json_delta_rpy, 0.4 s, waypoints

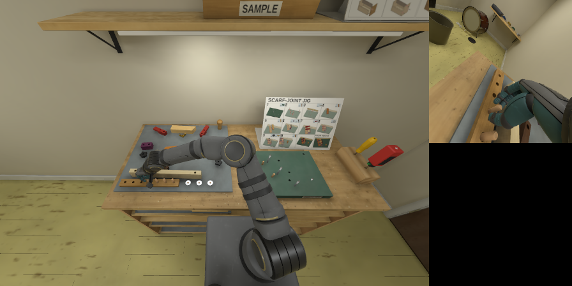R 340 479 909, 0 0 -100, 26 96 0, 18, tips 13 24 104, 20 55 106, 5 55 106. Base. Head 0 49. Camera 18 160 1543, 66 0 -75, 0 -100 0

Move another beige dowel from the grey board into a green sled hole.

{"arm": {"position": {"x": 0.1, "y": -0.3, "z": 1.1}, "grip": 0.14, "thumb": {"thumb_x": 0.0, "thumb_y": 4.0, "thumb_z": 0.0}, "index": {"index_x": 0.0, "index_y": -5.0, "index_z": 0.0}, "middle": {"middle_x": 0.0, "middle_y": -4.5, "middle_z": 0.0}}, "base": {"forward": 0.0, "left": 0.1, "turn_left": 0.0}}
